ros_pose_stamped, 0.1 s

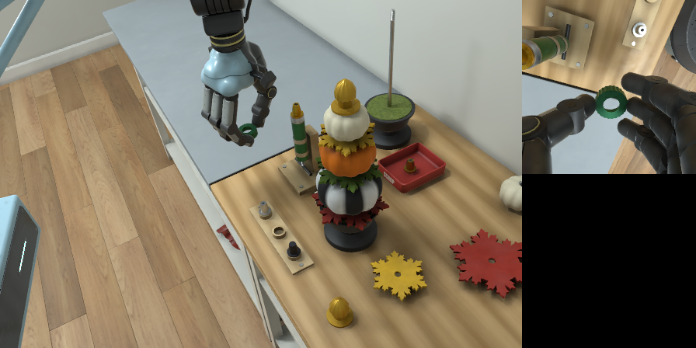R 528 434 163, 0 0 -100, -88 -47 0, 33, tips 0 -27 175, 30 22 176, 0 30 179, -30 22 177. Camera 479 -327 730, 5 73 -68, 97 -21 -15
pose: {position: {x: 0.5276, y: 0.4343, z: 0.1635}, orientation: {x: -0.856, y: 0.517, z: -0.001, w: 0.002}}
gripper: {position: 0.0334}
thumb: {thumb_x: 0.0000, thumb_y: -0.0267, thumb_z: 0.1750}
index: {index_x: 0.0303, index_y: 0.0216, index_z: 0.1764}
middle: {middle_x: 0.0000, middle_y: 0.0300, middle_z: 0.1785}
ring: {ring_x: -0.0303, ring_y: 0.0223, ring_z: 0.1768}

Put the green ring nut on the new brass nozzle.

pose: {position: {x: 0.5714, y: 0.4333, z: 0.2106}, orientation: {x: -0.913, y: 0.409, z: 0.004, w: 0.001}}
gripper: {position: 0.0186}
thumb: {thumb_x: 0.0000, thumb_y: -0.0205, thumb_z: 0.1733}
index: {index_x: 0.0303, index_y: 0.0217, index_z: 0.1764}
middle: {middle_x: 0.0000, middle_y: 0.0204, middle_z: 0.1762}
ring: {ring_x: -0.0303, ring_y: 0.0227, ring_z: 0.1765}
